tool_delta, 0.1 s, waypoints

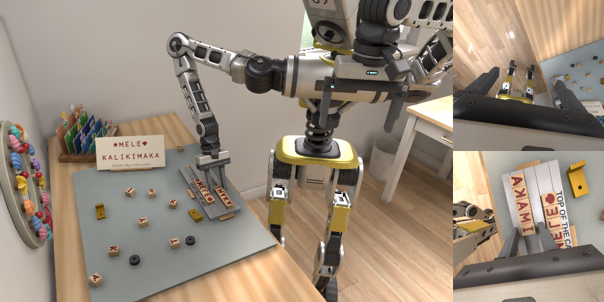R -29 719 887, 16 93 -34, -90 -1 -44, 38. L 248 291 552, 0 100 0, -99 0 16, 110. Base. Camera 766, 0 54 84, 100 0 0

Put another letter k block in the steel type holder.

R508505483500500501500 L500500500
